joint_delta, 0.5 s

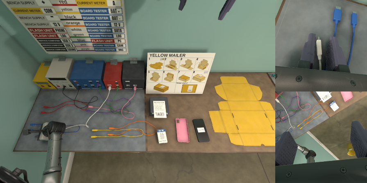R joints 126 -8 -125 38 -39 98 -142, 613 25 643, 0 0 -100, 0 -100 0, 94. L joints -20 3 43 95 -43 -76 -90, 87 627 30, -43 73 -53, 86 51 0, 22. Torso joints 492. Base. Camera 219 28 823, 43 21 -88, 43 -90 0

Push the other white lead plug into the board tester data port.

L488490500506500507507500 B500500500
